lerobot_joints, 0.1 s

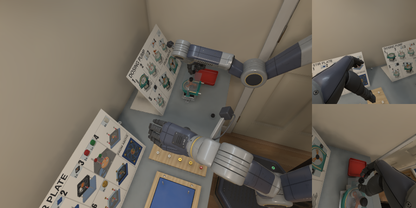R joints -11 54 10 45 -43 -114 110, 565 -257 934, 0 0 -100, -45 -89 0, 22, tips 15 29 125, 24 65 126, 7 65 125, -10 40 66, -21 39 60. L joints 12 25 6 116 31 -88 9, 522 194 1107, 30 -47 -83, -95 -11 -29, 96, tips 15 12 123, 21 -106 124, 4 -106 125, -13 -107 122, -28 -104 102. Torso joints 654. Base. Camera 416 454 1635, 30 -51 -81, -92 -38 -9
{"right_j1.pos": -10.7, "right_j2.pos": 53.8, "right_j3.pos": 10.4, "right_j4.pos": 44.9, "right_j5.pos": -43.2, "right_j6.pos": -114.1, "right_j7.pos": 110.4, "right_grip.pos": 22, "right_thumb_x.pos": 15.1, "right_thumb_y.pos": 28.5, "right_thumb_z.pos": 124.7, "right_index_x.pos": 23.7, "right_index_y.pos": 65.1, "right_index_z.pos": 125.8, "right_middle_x.pos": 6.5, "right_middle_y.pos": 65.0, "right_middle_z.pos": 125.4, "right_ring_x.pos": -10.0, "right_ring_y.pos": 40.5, "right_ring_z.pos": 65.8, "right_little_x.pos": -21.1, "right_little_y.pos": 38.7, "right_little_z.pos": 59.7, "left_j1.pos": 12.0, "left_j2.pos": 25.0, "left_j3.pos": 5.6, "left_j4.pos": 116.2, "left_j5.pos": 31.0, "left_j6.pos": -87.9, "left_j7.pos": 9.1, "left_grip.pos": 100, "left_thumb_x.pos": 15.0, "left_thumb_y.pos": 12.0, "left_thumb_z.pos": 123.1, "left_index_x.pos": 21.1, "left_index_y.pos": -105.6, "left_index_z.pos": 124.2, "left_middle_x.pos": 4.0, "left_middle_y.pos": -106.2, "left_middle_z.pos": 125.3, "left_ring_x.pos": -12.6, "left_ring_y.pos": -106.9, "left_ring_z.pos": 121.5, "left_little_x.pos": -28.1, "left_little_y.pos": -104.4, "left_little_z.pos": 102.2, "t1.pos": 654.0, "forward.pos": 0.0, "left.pos": 0.0, "turn_left.pos": 0.0}

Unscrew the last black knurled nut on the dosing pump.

{"right_j1.pos": -10.7, "right_j2.pos": 53.7, "right_j3.pos": 10.3, "right_j4.pos": 45.0, "right_j5.pos": -43.1, "right_j6.pos": -113.9, "right_j7.pos": 110.1, "right_grip.pos": 11, "right_thumb_x.pos": 15.1, "right_thumb_y.pos": 34.5, "right_thumb_z.pos": 124.7, "right_index_x.pos": 23.7, "right_index_y.pos": 58.1, "right_index_z.pos": 125.8, "right_middle_x.pos": 6.5, "right_middle_y.pos": 60.0, "right_middle_z.pos": 125.4, "right_ring_x.pos": -10.0, "right_ring_y.pos": 40.6, "right_ring_z.pos": 65.5, "right_little_x.pos": -21.1, "right_little_y.pos": 39.1, "right_little_z.pos": 59.3, "left_j1.pos": 12.0, "left_j2.pos": 25.1, "left_j3.pos": 5.6, "left_j4.pos": 116.1, "left_j5.pos": 31.0, "left_j6.pos": -87.9, "left_j7.pos": 9.1, "left_grip.pos": 100, "left_thumb_x.pos": 15.0, "left_thumb_y.pos": 11.9, "left_thumb_z.pos": 123.1, "left_index_x.pos": 21.1, "left_index_y.pos": -105.6, "left_index_z.pos": 124.2, "left_middle_x.pos": 4.0, "left_middle_y.pos": -106.2, "left_middle_z.pos": 125.3, "left_ring_x.pos": -12.6, "left_ring_y.pos": -106.9, "left_ring_z.pos": 121.5, "left_little_x.pos": -28.2, "left_little_y.pos": -104.4, "left_little_z.pos": 102.2, "t1.pos": 654.0, "forward.pos": 0.0, "left.pos": 0.0, "turn_left.pos": 0.0}
